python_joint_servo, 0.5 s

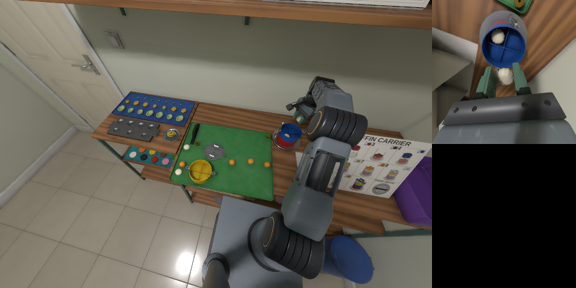R joints 10 51 58 0 70 -137, 647 -108 193, 0 0 -100, 80 60 0, 33. Torso joints 547. Base. Head 14 55. Camera 10 184 744, 55 14 -82, 25 -97 0
arm.servo_j([0.182, 0.894, 1.018, -0.001, 1.225, -2.391])
arm.gripper.move(0.033)
torso.move(0.547)
base.move(0.000, 0.000, 0.000)
head.move(0.253, 0.968)

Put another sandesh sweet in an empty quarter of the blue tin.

arm.servo_j([0.198, 0.992, 0.854, -0.002, 1.289, -2.527])
arm.gripper.move(0.031)
